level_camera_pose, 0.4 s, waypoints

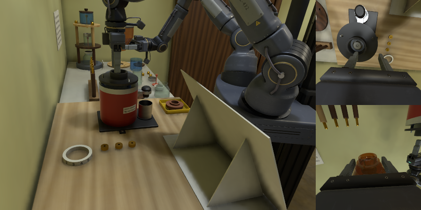R -164 208 1091, -85 0 -53, 53 0 -85, 79. L -133 224 781, 0 100 0, 29 0 -96, 62. Base. Camera 470, 3 42 91, 100 -7 0
R459552523415500447553500415079 L467556445500600500529500404062 B500500500

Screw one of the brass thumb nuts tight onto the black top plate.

R459552523415500447553500415077 L465561422500600499528500404041
